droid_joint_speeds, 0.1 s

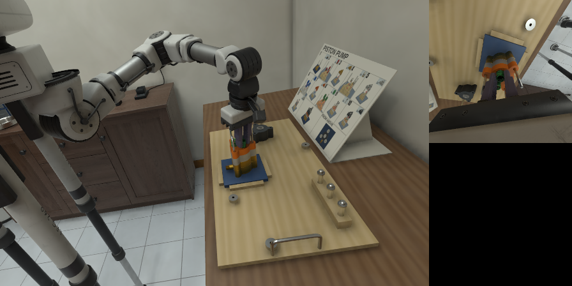R joints -35 103 90 115 78 95 2, 640 -137 140, -3 17 -98, -99 -14 0, 17. Torso joints 601. Base. Camera 377 -665 504, 27 81 -52, 90 -41 -17

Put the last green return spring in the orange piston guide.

[-0.18, -0.12, -0.12, 0.09, 0.06, -0.14, 0.06, 0.90, -0.004, 0.000, 0.000, 0.00]
